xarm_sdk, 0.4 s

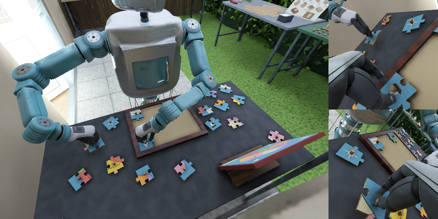R 424 -357 80, -1 -1 -100, -22 98 -1, 0, tips 15 38 125, 16 60 126, 7 43 69. L 476 -126 57, 0 -3 -100, 10 100 -3, 15, tips 15 -25 124, 15 -67 126, 6 -43 70. Base. Camera 848 -146 677, -64 20 -75, 30 95 -1
right.set_servo_cartesian([424.4, -357.5, 79.7, -179.5, -0.5, -167.3])
right.set_gripper_position(0)
right.move_thumb(15.4, 37.5, 125.1)
right.move_index(15.8, 60.4, 125.8)
right.move_middle(6.6, 43.4, 69.2)
left.set_servo_cartesian([475.8, -125.7, 57.1, -178.3, -0.1, 174.5])
left.set_gripper_position(133)
left.move_thumb(14.8, -25.2, 124.4)
left.move_index(15.1, -67.2, 125.8)
left.move_middle(6.4, -43.4, 70.0)
base.move(0.0, 0.0, 0.0)

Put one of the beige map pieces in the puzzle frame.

right.set_servo_cartesian([437.3, -266.1, 79.0, -179.7, 0.0, -201.9])
right.move_thumb(16.1, 42.5, 123.8)
right.move_index(16.5, 55.6, 124.5)
right.move_middle(6.5, 43.3, 69.4)
left.set_servo_cartesian([501.5, -22.8, 76.6, -178.6, -0.1, 198.3])
left.set_gripper_position(137)
left.move_thumb(14.9, -25.2, 124.4)
left.move_index(14.9, -68.6, 125.8)
left.move_middle(6.5, -43.4, 72.5)
base.move(0.0, 0.2, 0.0)
